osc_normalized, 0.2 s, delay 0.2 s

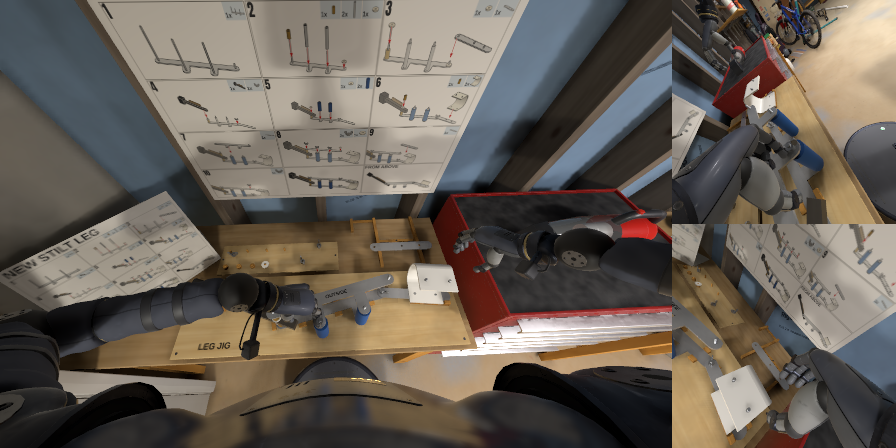R 384 -361 251, -1 9 -100, 90 43 3, 48, tips 15 15 124, 21 78 126, 4 78 125, -12 79 122, -28 81 110. L 282 74 152, -1 0 -100, -13 99 0, 32, tips 15 -11 125, 16 -74 125, 7 -43 74, -10 -40 66, -21 -39 60. Base. Camera 123 -2 777, 59 -3 -80, -4 -100 0

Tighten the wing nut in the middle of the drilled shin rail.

[0.000, 0.000, 0.000, 0.000, 0.000, 0.000, 0.01, 0.000, 0.000, 0.000, 0.000, 0.000, 0.000, 0.000, 0.000, 0.000, 0.000, 0.000, 0.000, 0.000, 0.000, 0.000, -0.057, -0.041, -0.002, 0.000, 0.000, 0.000, 0.20, 0.000, 0.000, 0.000, -0.001, -0.019, -0.001, 0.000, 0.000, 0.000, 0.000, 0.000, 0.000, 0.000, 0.000, 0.000, 0.000, 0.000, 0.000]
